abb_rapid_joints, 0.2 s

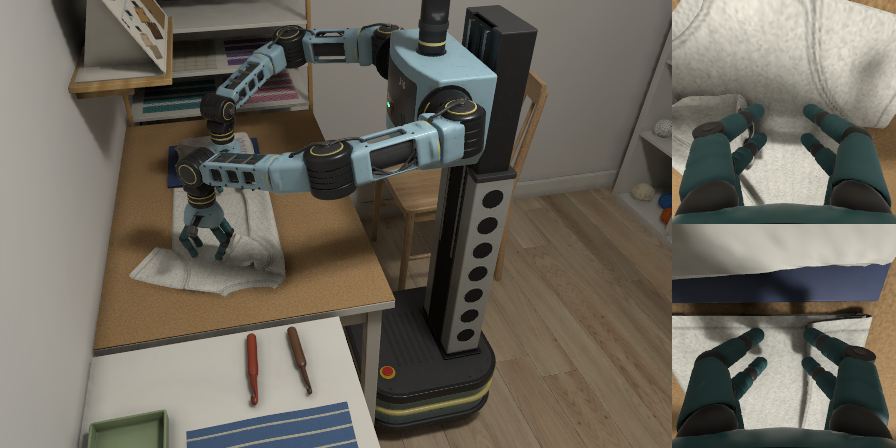R joints 86 34 -100 82 -91 78 48, 529 -165 808, -2 0 -100, -100 0 2, 40, tips 19 -28 131, 19 28 131, -19 28 131, -19 -28 131. L joints 85 15 -99 54 -89 76 20, 599 106 808, 4 -1 -100, 94 -34 4, 40, tips 19 28 131, 19 -28 131, -19 -28 131, -19 28 131. Torso joints 632. Base. Camera 533 1155 1640, -18 -78 -60, -98 22 0
T_ROB_R: MoveAbsJ [85.7,33.9,-99.8,81.6,-91.1,78.2,48.2], vmax, fine, tool0;
T_ROB_R: g_MoveTo 39.8;
T_ROB_R: Set_thumb [18.8,-28.1,131.2];
T_ROB_R: Set_index [18.6,28.0,131.2];
T_ROB_R: Set_middle [-18.6,28.4,131.2];
T_ROB_R: Set_ring [-18.6,-27.7,131.3];
T_ROB_L: MoveAbsJ [84.6,14.5,-99.0,53.9,-89.0,76.3,20.2], vmax, fine, tool0;
T_ROB_L: g_MoveTo 39.6;
T_ROB_L: Set_thumb [18.7,27.6,131.3];
T_ROB_L: Set_index [18.6,-28.2,131.3];
T_ROB_L: Set_middle [-18.6,-27.6,131.5];
T_ROB_L: Set_ring [-18.6,27.8,131.1];
Set_torso [631.9];
Set_base [0.0,0.0,0.0];

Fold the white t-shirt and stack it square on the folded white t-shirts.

T_ROB_R: MoveAbsJ [85.7,32.6,-99.5,78.8,-91.5,77.7,46.9], vmax, fine, tool0;
T_ROB_R: g_MoveTo 40.0;
T_ROB_R: Set_thumb [18.8,-28.2,131.2];
T_ROB_R: Set_index [18.6,28.2,131.2];
T_ROB_R: Set_middle [-18.6,28.5,131.2];
T_ROB_R: Set_ring [-18.6,-27.9,131.3];
T_ROB_L: MoveAbsJ [84.4,12.8,-98.7,50.6,-89.2,75.4,17.7], vmax, fine, tool0;
T_ROB_L: g_MoveTo 39.8;
T_ROB_L: Set_thumb [18.8,27.0,131.3];
T_ROB_L: Set_index [18.6,-28.5,131.4];
T_ROB_L: Set_middle [-18.6,-27.1,131.5];
T_ROB_L: Set_ring [-18.6,27.2,131.0];
Set_base [-0.1,0.0,0.0];
